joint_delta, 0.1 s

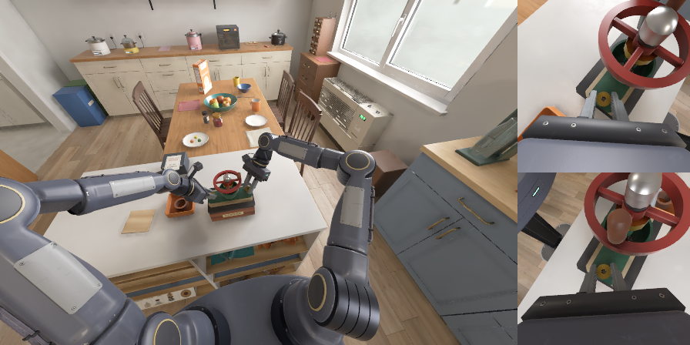R joints 26 65 59 75 -38 79 -87, 508 -70 121, -30 47 -83, 85 53 0, 24. L joints 13 35 22 107 -11 24 -49, 512 87 124, 28 -47 -83, -86 -52 0, 26. Torso joints 506. Base. Camera 52 -17 720, 66 -15 -73, -22 -98 0

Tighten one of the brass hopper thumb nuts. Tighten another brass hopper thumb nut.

R555434486623508320698490 L580570599397490679284491 B500500500
